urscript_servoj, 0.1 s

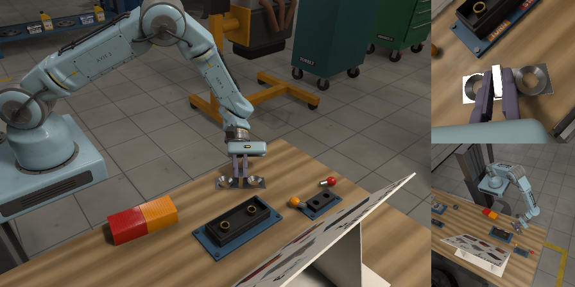R joints 33 57 9 96 -94 83 -51, 445 -378 35, -50 -67 -56, -80 60 0, 11. Torso joints 510. Base. Camera 2 -877 606, 49 66 -58, 80 -60 -1
servoj([0.5795, 0.9955, 0.1493, 1.6797, -1.6486, 1.4437, -0.8980])
rq_move(216)
set_torso([0.510])
set_base([0.000, 0.000, 0.0000])

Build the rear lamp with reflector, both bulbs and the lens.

servoj([0.5791, 0.9847, 0.1486, 1.6834, -1.6447, 1.4456, -0.9061])
rq_move(255)
